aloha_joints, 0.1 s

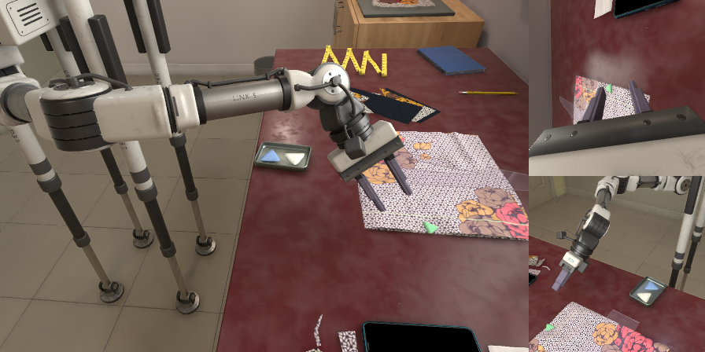R joints -57 100 -99 63 68 -65 -70, 319 779 106, 27 59 -76, 38 -79 -47, 41. Torso joints 509. Camera 779 652 531, -74 -16 -65, -17 98 -5
[-0.995, 1.752, -1.727, 1.106, 1.187, -1.133, -1.219, 0.38, 0.509]

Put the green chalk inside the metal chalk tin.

[-1.113, 1.709, -1.785, 0.926, 1.131, -1.027, -1.548, 0.38, 0.509]
